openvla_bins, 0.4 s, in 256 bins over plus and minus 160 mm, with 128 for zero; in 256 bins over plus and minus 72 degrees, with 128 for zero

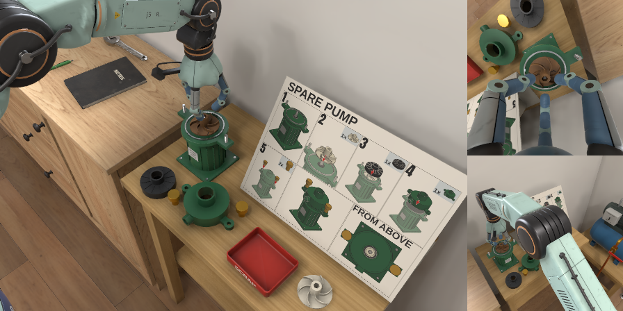R -69 -112 976, 1 66 75, 25 -73 64, 37, tips 0 -26 147, 23 13 146, -23 13 146. Camera 1625, -2 -66 -75

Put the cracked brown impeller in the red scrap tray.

128 139 141 128 129 129 23 128 137 125 116 121 124 140 122 124
